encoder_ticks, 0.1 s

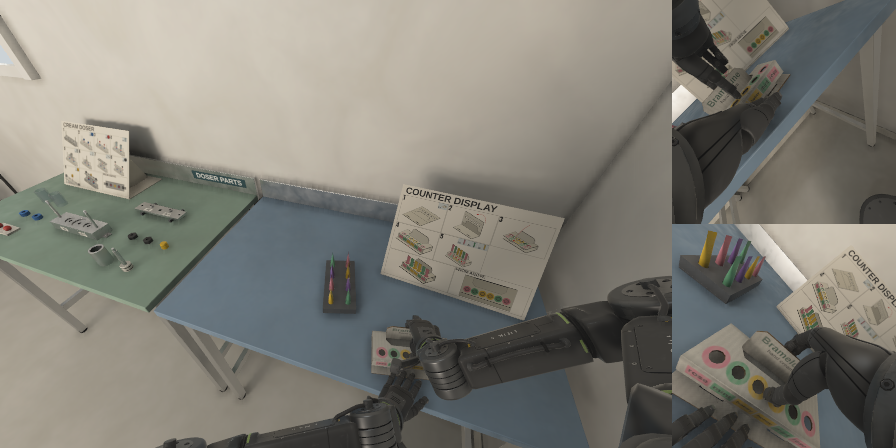R joints 63 63 -119 126 -4 -74 119, 385 -267 54, 13 -4 -99, 94 -32 13, 53, tips 14 12 105, 20 77 106, 5 78 105, -8 33 55, -18 33 50. L joints 29 2 -93 91 4 -59 54, 262 -194 -8, -9 -8 -99, -67 74 0, 25, tips 46 -87 62, 23 -121 81, 4 -129 85, -15 -122 81, -33 -103 71. Torso joints 861. Base. Camera 134 -20 691, 74 -17 -65, -22 -98 0
2768,2764,689,3482,2008,1204,3399,53,14,12,105,20,77,106,5,78,105,-8,33,55,-18,33,50,2374,2070,995,3088,2093,1380,2661,25,46,-87,62,23,-121,81,4,-129,85,-15,-122,81,-33,-103,71,861,0,0,2048

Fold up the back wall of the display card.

2763,2760,688,3476,2005,1206,3402,51,13,13,103,20,74,106,5,77,105,-8,34,54,-17,33,49,2379,2059,997,3066,2131,1367,2650,10,46,-87,62,22,-121,81,0,-111,100,-15,-121,82,-34,-104,71,860,0,0,2048
